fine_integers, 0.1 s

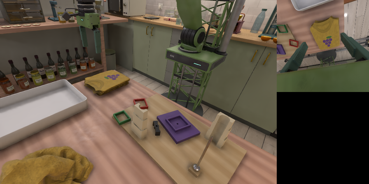R 807 -121 232, 0 0 -100, 0 -100 0, 104. Base. Camera 1131 487 437, -61 -57 -56, -70 71 5
80737,-12140,23207,-31405,0,4,10400,0,0,0

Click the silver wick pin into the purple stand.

80739,-12080,23218,-31416,0,2,10400,2,4987,1
